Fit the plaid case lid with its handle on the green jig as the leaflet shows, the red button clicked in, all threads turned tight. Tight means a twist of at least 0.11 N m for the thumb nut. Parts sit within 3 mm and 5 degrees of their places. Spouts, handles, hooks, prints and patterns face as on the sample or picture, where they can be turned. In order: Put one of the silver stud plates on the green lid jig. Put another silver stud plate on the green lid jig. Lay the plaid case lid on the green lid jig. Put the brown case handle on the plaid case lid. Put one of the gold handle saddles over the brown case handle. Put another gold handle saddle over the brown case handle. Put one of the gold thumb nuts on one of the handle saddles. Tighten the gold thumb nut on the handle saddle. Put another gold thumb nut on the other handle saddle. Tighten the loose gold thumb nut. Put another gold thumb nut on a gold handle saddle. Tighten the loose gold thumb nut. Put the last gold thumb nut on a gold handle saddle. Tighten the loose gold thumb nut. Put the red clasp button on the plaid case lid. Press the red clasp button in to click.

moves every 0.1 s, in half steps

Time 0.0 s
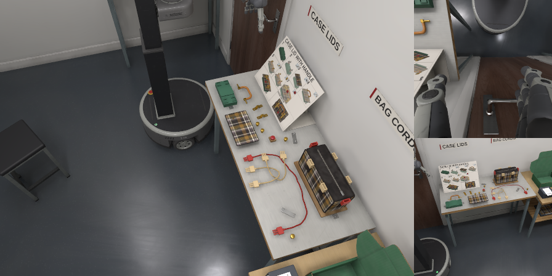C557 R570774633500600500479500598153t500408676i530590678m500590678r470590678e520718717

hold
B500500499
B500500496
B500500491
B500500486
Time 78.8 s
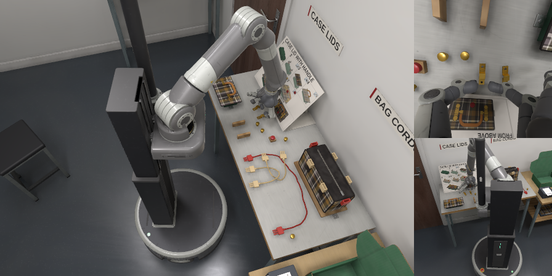C557 R574823505497600507464493593019t500478658i530624657m500520660r470625657e535667477

hold
hold
R500518502
R500536504e512530516
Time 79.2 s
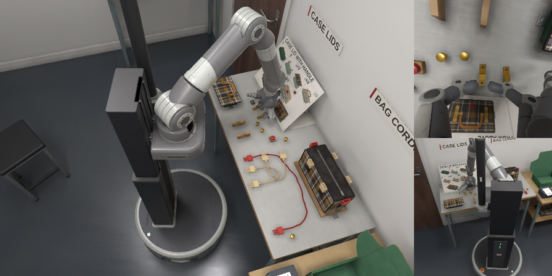C557 R574826505498600507464493593019t500478658i530624657m500520660r470625657e535668478

R498540504
R498532502
R500518500
R500506500
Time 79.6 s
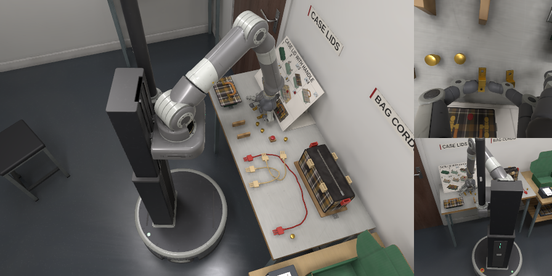C557 R574831506498600507464493593019t500478658i530624657m500520660r470625657e537674480

hold
hold
Rt500505500m500496500
Rt500506500m500495500
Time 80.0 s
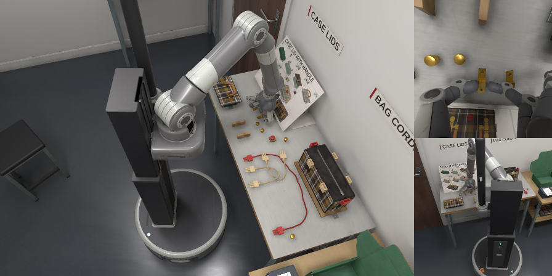C557 R574832506498600507464493593015t500480658i530624657m500518660r470625657e537674480

hold
Rt500501500m500495500
Rt500498500m500495500
Rt500499499m500499499
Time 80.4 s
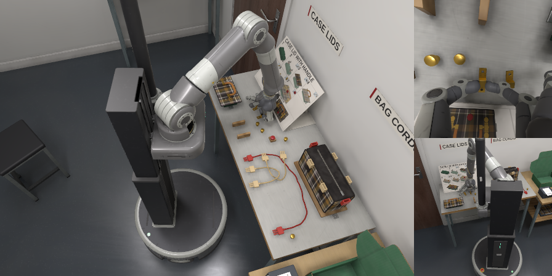C557 R574831506498600507464493593009t500482658i530624657m500514660r470625657e537674480

Rt500501499i500495504m500499499r500496503
Ri500494505r500494505
Rt500503499i500494505m500497499r500493506
Ri500494505r500492506
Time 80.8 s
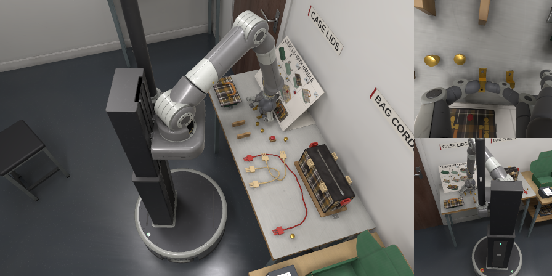C557 R574831506498600507464493593009t500482658i530618662m500514660r470618663e537674480

Ri500494505
R500498500i500494505r500496503
R500488498i500495503r500497502
R500476498i500497502
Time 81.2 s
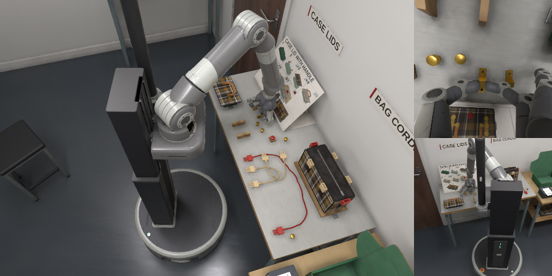C557 R574830506498600507464493593009t500482658i530611667m500514660r470612667e537673480

R502468498
R502466500
R500480500
hold
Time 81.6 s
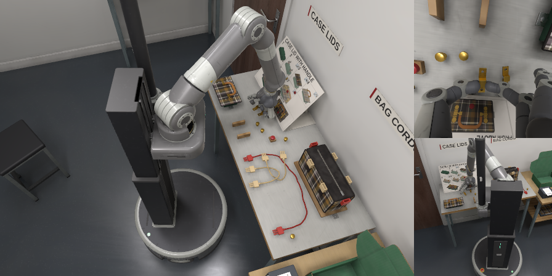C557 R574824506498600507464493593009t500482658i530611668m500514660r470611667e535668478

hold
hold
R476490512500502500500
R451480529500504500500
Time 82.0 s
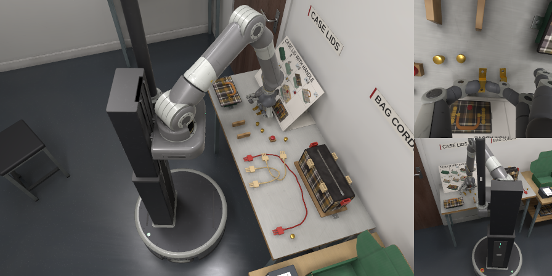C557 R571823507498600507465493593009t500482658i530611668m500514660r470611667e533667479

R429474543500504500500
R415474552500506502500
R411474554500506500500e429472539
R409476554498506500500
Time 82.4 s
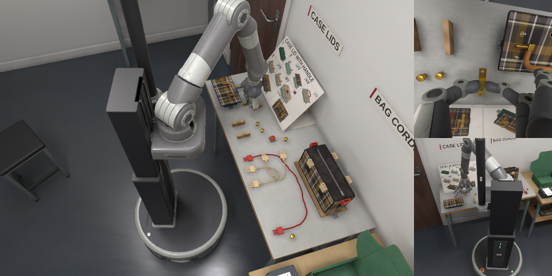C557 R552817519498600507469493595009t500482658i530611668m500514660r470611667e520661486

R409478554498506500500
R413480552500506502500
R431486539500504502500
R453490529500502500500
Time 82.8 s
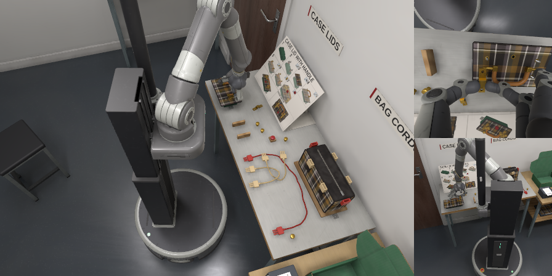C557 R535814529498600506473493596009t500482658i530611668m500514660r470611667e506657492

R476494514500502500500
R492498504
hold
hold
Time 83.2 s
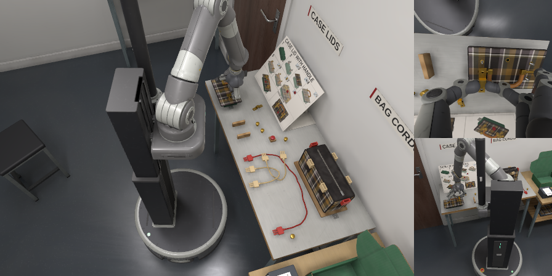C557 R533813530498600506474493596009t500482658i530611668m500514660r470611667e503656493

R490514496
R480526492502498500500
R486524494
R496516498
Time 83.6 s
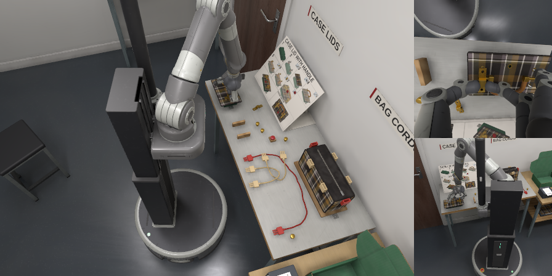C557 R530818529498600507473493596009t500482658i530611668m500514660r470611667e505658494

R498516500
R500518500
R502510500
hold
